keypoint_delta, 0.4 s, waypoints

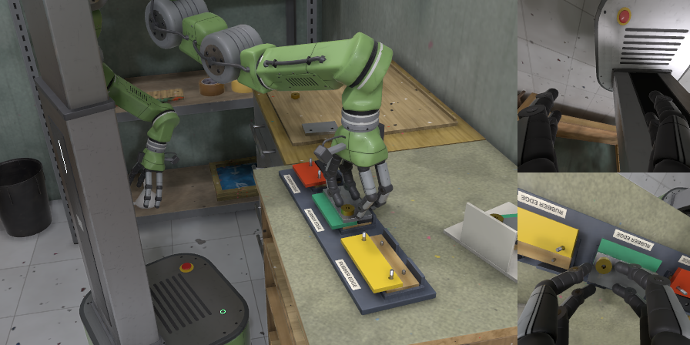R 145 541 814, 0 100 0, -59 0 81, 32, tips 18 -24 146, 18 24 147, -18 20 146, -18 -20 146. L -410 913 1470, -36 91 -22, 53 0 -85, 126, tips 18 74 147, 18 -74 147, -18 -74 147, -18 74 147. Base. Camera 1465, -3 50 86, 100 5 0

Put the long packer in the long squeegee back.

R500478500498501504503501497t500500500i500499500m500503500r500498500 L500500500 B500500500
